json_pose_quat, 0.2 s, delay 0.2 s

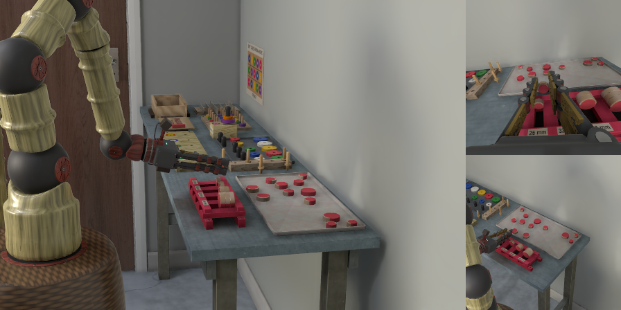R 530 125 99, 93 -29 -24, -31 -95 -6, 22. Base. Camera -275 -1408 600, 47 84 -27, 88 -48 1
{"arm": {"position": [0.530, 0.125, 0.099], "rotation": [0.073, 0.773, -0.144, 0.613], "gripper": 0.022}, "base": [0.000, 0.000, 0.000]}

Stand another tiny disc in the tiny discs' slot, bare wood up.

{"arm": {"position": [0.506, 0.161, 0.082], "rotation": [0.206, 0.734, 0.001, 0.648], "gripper": 0.014}}
